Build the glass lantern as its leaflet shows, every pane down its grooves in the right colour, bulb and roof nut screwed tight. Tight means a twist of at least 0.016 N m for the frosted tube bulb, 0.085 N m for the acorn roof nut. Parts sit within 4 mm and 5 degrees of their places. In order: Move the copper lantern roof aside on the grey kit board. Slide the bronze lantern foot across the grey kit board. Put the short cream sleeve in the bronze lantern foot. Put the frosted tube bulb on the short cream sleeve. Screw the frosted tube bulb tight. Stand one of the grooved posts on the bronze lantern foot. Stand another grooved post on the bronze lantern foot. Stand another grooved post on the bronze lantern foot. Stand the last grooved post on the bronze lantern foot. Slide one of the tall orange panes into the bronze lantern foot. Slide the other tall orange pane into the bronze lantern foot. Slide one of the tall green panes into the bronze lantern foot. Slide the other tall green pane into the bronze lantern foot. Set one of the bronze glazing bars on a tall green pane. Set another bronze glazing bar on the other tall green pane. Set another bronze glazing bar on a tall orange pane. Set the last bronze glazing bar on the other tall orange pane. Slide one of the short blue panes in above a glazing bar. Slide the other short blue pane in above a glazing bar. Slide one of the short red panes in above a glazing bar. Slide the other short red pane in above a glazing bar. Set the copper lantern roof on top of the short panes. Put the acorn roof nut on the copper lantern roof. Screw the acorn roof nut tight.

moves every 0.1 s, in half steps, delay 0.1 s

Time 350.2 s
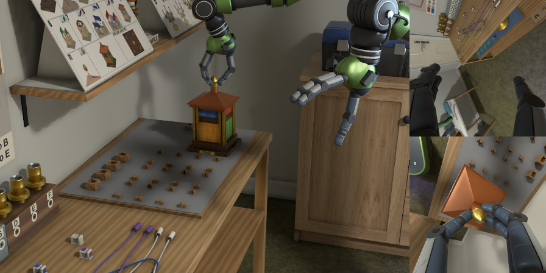C522 R504641710484599499402484487015t500484645i512515646m488516646e580560707 L555611541437571469563571532126t500575645i512426647m488426647e650585596

R501498497498644501500
R501498497498644501500
R498498496496644502500
R498498496496644502500
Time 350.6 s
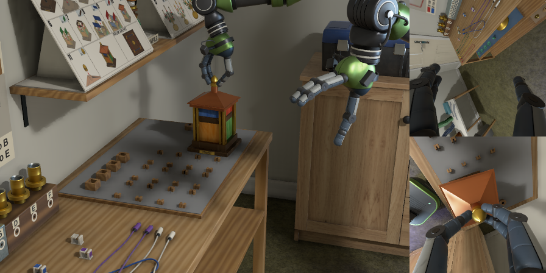C522 R504641710488599512425483564015t500483645i512515646m488516646e581562709 L555611541437571469563571532126t500575645i512426647m488426647e650585596

R498498496496644502500
R499498498499644503500
R497498499499644503500
R496498502499644503500
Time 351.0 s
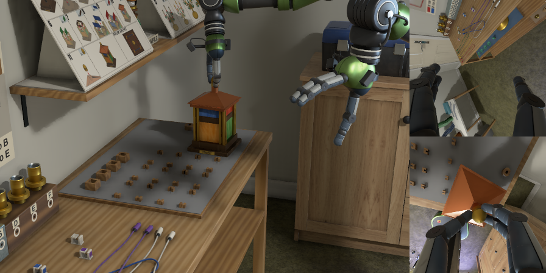C522 R504641710501599517497483599015t500484645i512515646m488516646e588567710 L555611541437571469563571532126t500575645i512426647m488426647e650585596

R496498502499644503500
R496498502500644504500
R498498501502638504500
R498498501502624504500
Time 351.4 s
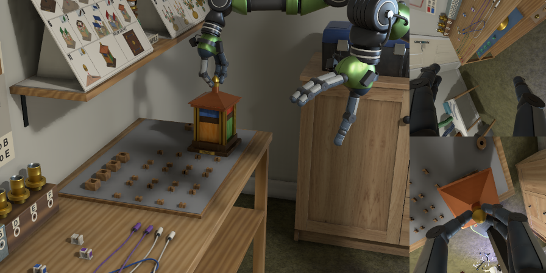C522 R504641710513598511571483568014t500484645i512514646m488517647e595571709 L555611541437571469563571532126t500575645i512426647m488426647e650585596

R498498501500586504500i500497499m500489496
hold
R499498498502518504500
Rm500486495
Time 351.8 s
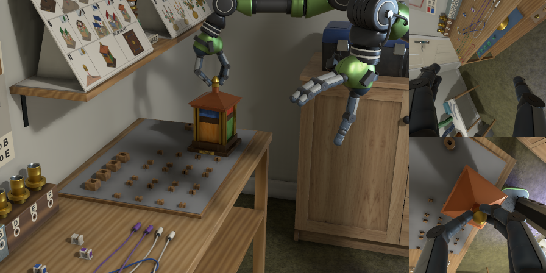C522 R503641710516599502597484520013t500484645i512511645m488518647e598573708 L555611541437571469563571532126t500575645i512426647m488426647e650585596

hold
hold
hold
Rt500505499i500499500m500493498
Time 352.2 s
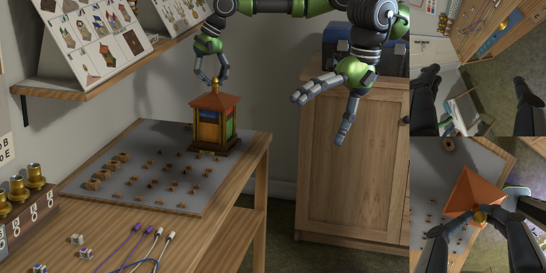C522 R503641710515599503597485518013t500484645i512511645m488518647e598573708 L555611541437571469563571532126t500575645i512426647m488426647e650585596

Rt500499500i500499500m500499500
Rt500498500i500502500m500501500
Rt500497500i500503500m500503500
Rt500497500i500505500m500504500
Rt500492500i500512500m500508499
Ri500514501m500506499
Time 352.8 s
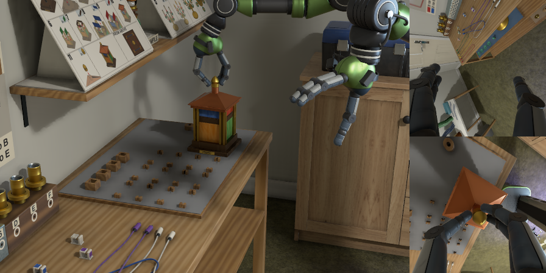C522 R503641710515599503597485518020t500481645i512514645m488522647e598573708 L555611541437571469563571532126t500575645i512426647m488426647e650585596

Rt500494500m500503499
Ri500505501m500501500
Rt500498501
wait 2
R503478501
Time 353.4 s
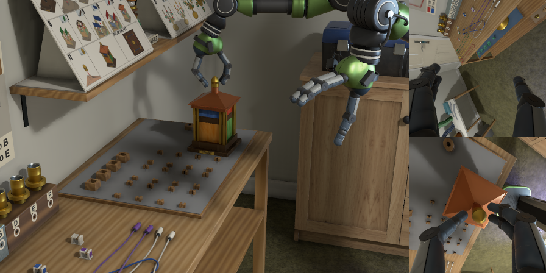C522 R503641710515599503597485518036t500473646i512526646m488526647e598573708 L555611541437571469563571532126t500575645i512426647m488426647e650585596

R503458501t500496500i500504500m500504500
R508442503500498500500t500488500i500512501m500512500
R518440507500494500500
R543446519500484500500i500509500
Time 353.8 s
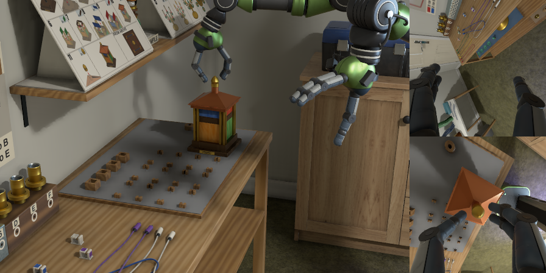C522 R503636710515599503597485518043t500469646i512529646m488530647e599574708 L555611541437571469563571532126t500575645i512426647m488426647e650585596

R568456532499476498500
R600464546499464498500
R620470555499456498500
R625474557500454500500
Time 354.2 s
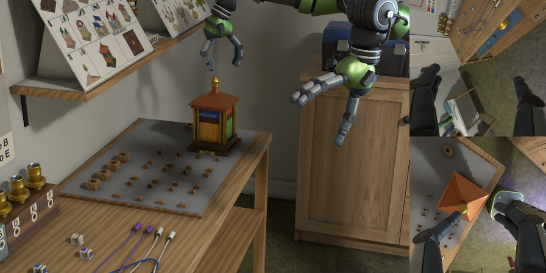C522 R513628715515599505594485530059t500461646i512538647m488538647e607578709 L555611541437571469563571532126t500575645i512426647m488426647e650585596

R616478552500458500500
R594484542500466500500
R567490530499474498500
R540494517
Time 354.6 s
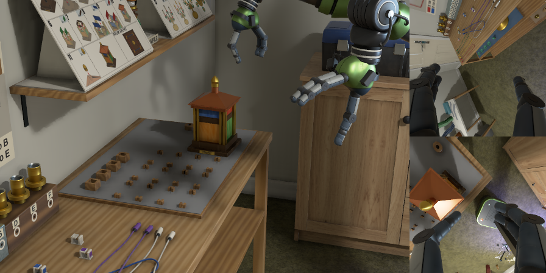C522 R532624724512599508584485552060t500461646i512538647m488538647e623583710 L555611541437571469563571532126t500575645i512426647m488426647e650585596

hold
hold
hold
hold
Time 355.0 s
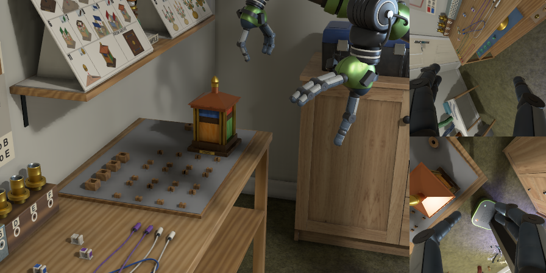C522 R537623726512599509581485557060t500461646i512538647m488538647e626583710 L555611541437571469563571532126t500575645i512426647m488426647e650585596

R485502491502490499500t500504500i500496500m500496500
R465504480500480500500t500512500i500488500m500488500
R437508466500468500500
R416512456500458500500t500503499i500498500m500498500
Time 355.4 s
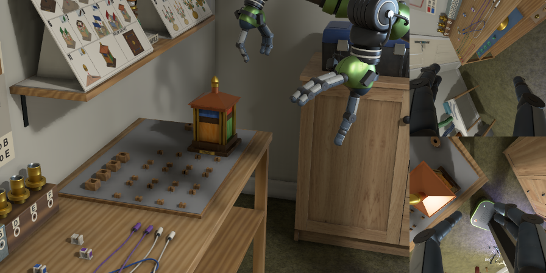C522 R535624725513599510578484561053t500465646i512535647m488535647e624583710 L555611541437571469563571532126t500575645i512426647m488426647e650585596

R396516447500450500500t500507498i500494499m500494499
R388518442501444502500t500502500i500499500m500499500
R393520444499446503500t500507499i500494499m500494499
R407524451499452503500t500509498i500493499m500493499
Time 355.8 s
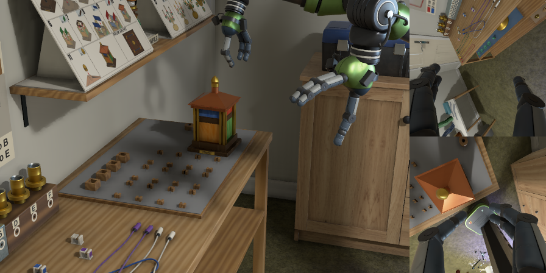C522 R518627717510599513559483579037t500473645i512527646m488527646e608578711 L555611541437571469563571532126t500575645i512426647m488426647e650585596

R432530464498464501500t500501500i500499500m500499500
R457536475498476501500t500497501
R479542487
R493544494499494503500
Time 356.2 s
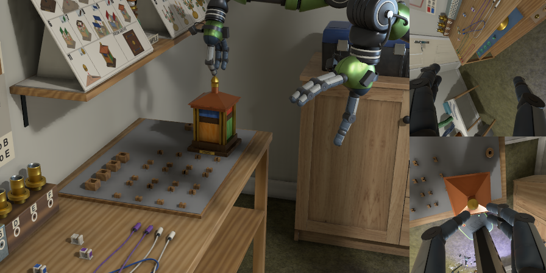C522 R505632710507599515539484591030t500477645i512524646m488524646e594571710 L555611541437571469563571532126t500575645i512426647m488426647e650585596

R499542498
R503538501
R503526501
hold
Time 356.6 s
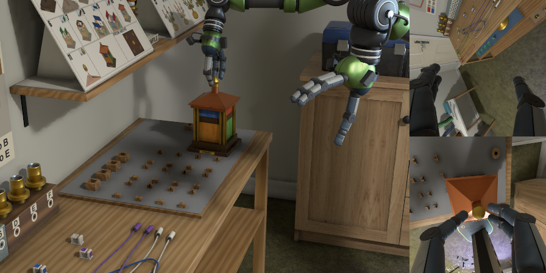C522 R503639709506599514536484592034t500474645i512525646m488525646e592570710 L555611541437571469563571532126t500575645i512426647m488426647e650585596

hold
hold
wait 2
R503498501t500504500i500497500m500497500
Rt500505500i500496500m500496500
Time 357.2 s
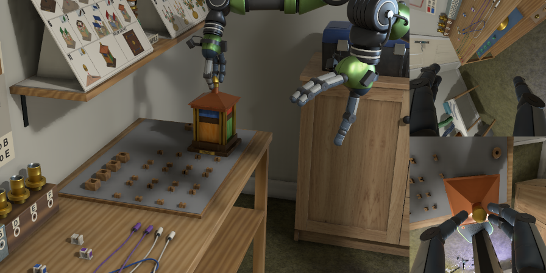C522 R504641709506599514536485592034t500474645i512525646m488525646e592570710 L555611541437571469563571532126t500575645i512426647m488426647e650585596

hold
Rt500505500i500496500m500496500
Rt500505500i500496500m500496500
Rt500505500i500496500m500496500
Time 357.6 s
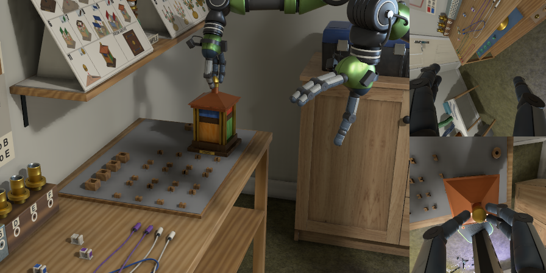C522 R504641709506599514536485592025t500479645i512521646m488522646e592570710 L555611541437571469563571532126t500575645i512426647m488426647e650585596

Rt500505500i500496500m500496500
Rt500505500i500496500m500496500
Rt500499500i500496500m500501500
Rt500502499i500499500m500499500
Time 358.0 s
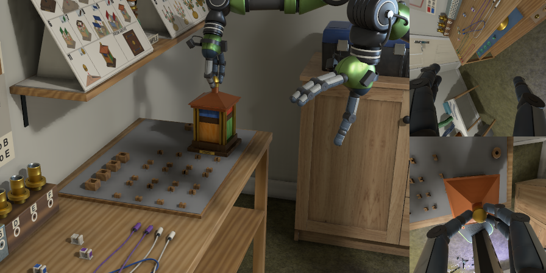C522 R504641709506599514536485592017t500484646i512518647m488518647e592570710 L555611541437571469563571532126t500575645i512426647m488426647e650585596

Rt500505498i500497499m500496499
Ri500498499m500496499
R503498501
R503498503i500497499
hold
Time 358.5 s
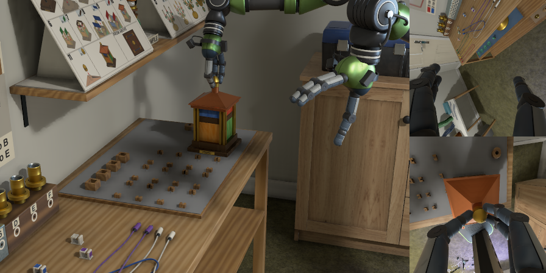C522 R504641709506599514536485592016t500484645i512517647m488518647e592570710 L555611541437571469563571532126t500575645i512426647m488426647e650585596

R504498505
R502498506
hold
hold
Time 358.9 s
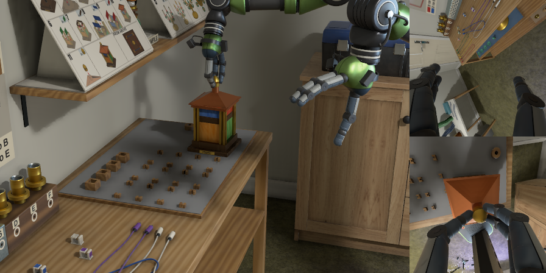C522 R504641710506599514536485592016t500484645i512517646m488518647e593570710 L555611541437571469563571532126t500575645i512426647m488426647e650585596

hold
R503498501t500503499i500498499m500497499
Rt500501500i500499500m500499500
Rt500499500i500501500m500501500
Rt500498500i500502500m500502500
R503498501t500497500i500504500m500504500
Rt500496500i500505500m500505500
Rt500490500i500507500m500506500
Rt500492500i500505500m500504500
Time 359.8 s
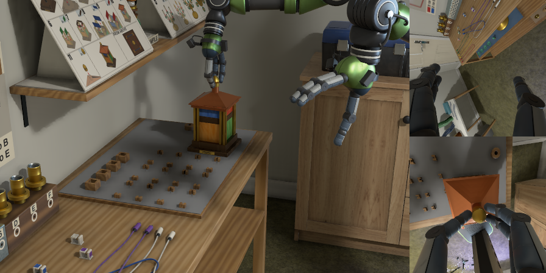C522 R504641710506599514536485592023t500481646i512520647m488522647e593570710 L555611541437571469563571532126t500575645i512426647m488426647e650585596

Rt500495500
hold
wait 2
R503478501
R504460500t500496500i500504500m500504500
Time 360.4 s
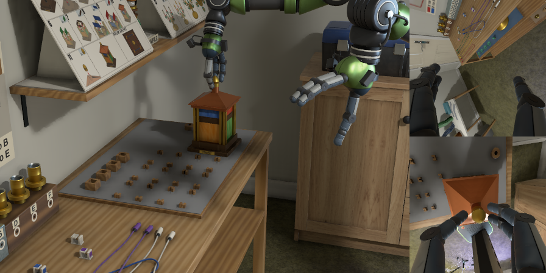C522 R504641710506599514536485592035t500473646i512525647m488525647e592570710 L555611541437571469563571532126t500575645i512426647m488426647e650585596

R508444503500502500500t500488500i500512500m500512500
R518442507500506500500t500488500i500512500m500512500
R541446519500516500500
R568454532502526499500
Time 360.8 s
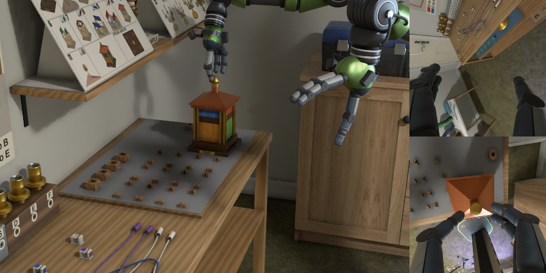C522 R505633710506599514537485592051t500465646i512533647m488534647e595571710 L555611541437571469563571532126t500575645i512426647m488426647e650585596

R599464547501538497500i500502500
R620470555499544498500
R625474557500548500500
R616478552500544500500
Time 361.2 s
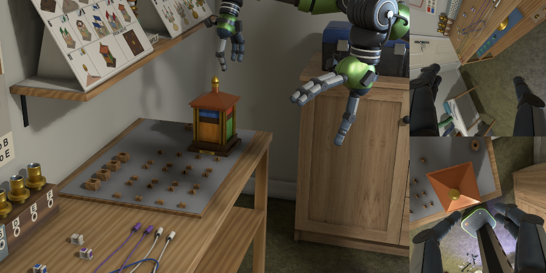C522 R518627717508599513554485583059t500461646i512537647m488538647e609578711 L555611541437571469563571532126t500575645i512426647m488426647e650585596

R594484542502536499500
R568490532501526497500
R540494517501516497500
hold
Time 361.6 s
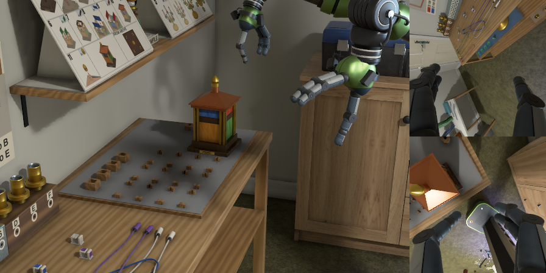C522 R535624725511599511571485569059t500461646i512538647m488538647e624583710 L555611541437571469563571532126t500575645i512426647m488426647e650585596

hold
hold
hold
hold
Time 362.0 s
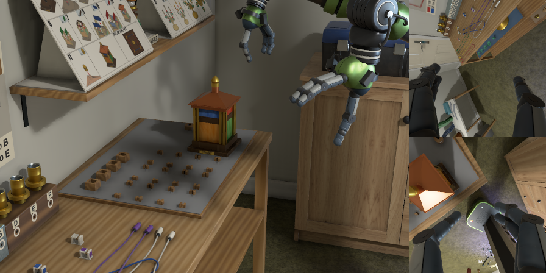C522 R537623726512599511573484566059t500461646i512538647m488538647e626583710 L555611541437571469563571532126t500575645i512426647m488426647e650585596

hold
hold
hold
hold
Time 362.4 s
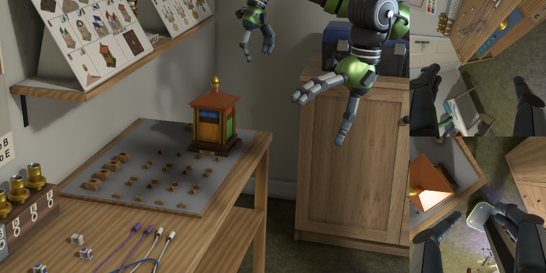C522 R538623725512599511573484566059t500461646i512538647m488538647e626583710 L555611541437571469563571532126t500575645i512426647m488426647e650585596

hold
hold
hold
hold
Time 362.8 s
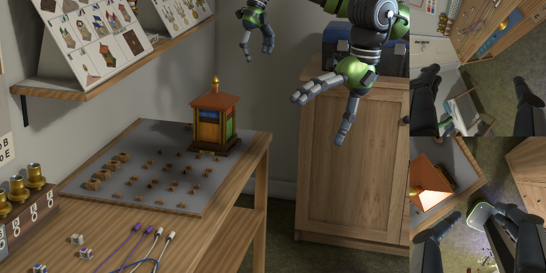C522 R538623725512599511573484566059t500461646i512538647m488538647e626583710 L555611541437571469563571532126t500575645i512426647m488426647e650585596

done
